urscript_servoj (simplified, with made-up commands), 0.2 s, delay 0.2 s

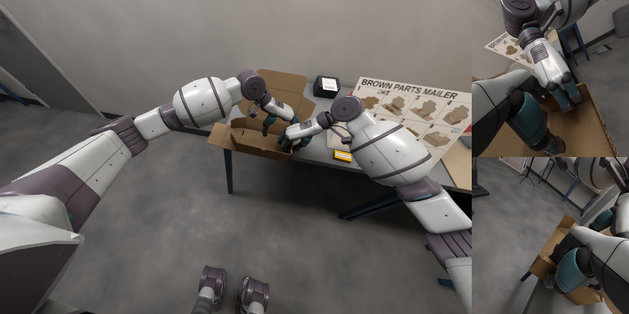R joints 66 41 -44 102 86 -79 -54, 642 -117 825, 1 3 -100, -9 100 3, 5, tips 20 44 153, 29 70 154, 6 68 152. L joints 80 31 -61 100 75 -61 -22, 692 -55 866, 2 -10 -99, -23 97 -10, 93, tips 21 -2 153, 30 -118 154, 6 -114 154. Torso joints 440. Base. Camera 198 17 1382, 53 13 -84, 23 -97 0
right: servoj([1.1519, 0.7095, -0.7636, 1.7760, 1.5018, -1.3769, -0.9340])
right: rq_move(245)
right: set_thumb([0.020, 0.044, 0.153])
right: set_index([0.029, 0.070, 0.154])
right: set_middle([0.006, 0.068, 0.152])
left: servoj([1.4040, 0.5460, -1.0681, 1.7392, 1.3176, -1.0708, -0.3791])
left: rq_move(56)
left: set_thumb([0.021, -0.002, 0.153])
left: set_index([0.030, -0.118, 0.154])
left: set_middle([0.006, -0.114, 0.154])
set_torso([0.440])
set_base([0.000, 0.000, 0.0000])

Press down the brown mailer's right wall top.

right: servoj([1.1543, 0.7055, -0.7649, 1.7665, 1.5052, -1.3799, -0.9395])
right: rq_move(255)
right: set_thumb([0.021, 0.055, 0.150])
right: set_index([0.029, 0.064, 0.152])
right: set_middle([0.006, 0.067, 0.151])
left: servoj([1.4177, 0.5356, -1.1074, 1.7115, 1.2783, -1.1172, -0.3578])
left: rq_move(86)
left: set_thumb([0.022, -0.003, 0.153])
left: set_index([0.028, -0.097, 0.155])
set_torso([0.439])
